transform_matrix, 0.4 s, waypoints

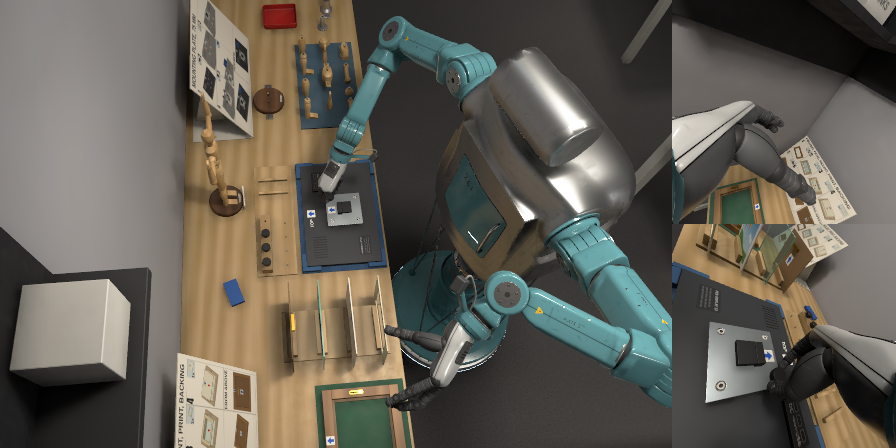R 360 -309 57, 1 0 -100, 86 51 1, 13, tips 16 27 125, 15 66 125, 6 45 69. L 510 310 609, 79 -37 -49, -37 -92 11, 96, tips 15 12 123, 21 -106 124, 4 -106 125. Base. Camera 705 472 1591, -19 -40 -90, -92 38 3
right matrix: -0.514 0.857 0.011 0.360 0.858 0.514 0.004 -0.309 -0.002 0.011 -1.000 0.057; gripper: 0.013; thumb: 0.016 0.027 0.125; index: 0.015 0.066 0.125; middle: 0.006 0.045 0.069
left matrix: 0.495 -0.367 0.787 0.510 -0.095 -0.924 -0.371 0.310 0.864 0.109 -0.492 0.609; gripper: 0.096; thumb: 0.015 0.012 0.123; index: 0.021 -0.106 0.124; middle: 0.004 -0.106 0.125
base: 0.000 0.000 0.000

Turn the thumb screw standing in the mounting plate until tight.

right matrix: -0.514 0.858 0.010 0.360 0.858 0.514 0.003 -0.309 -0.003 0.010 -1.000 0.057; gripper: 0.010; thumb: 0.000 0.031 0.124; index: 0.030 0.063 0.125
left matrix: 0.497 -0.366 0.787 0.510 -0.094 -0.924 -0.370 0.310 0.862 0.110 -0.494 0.608
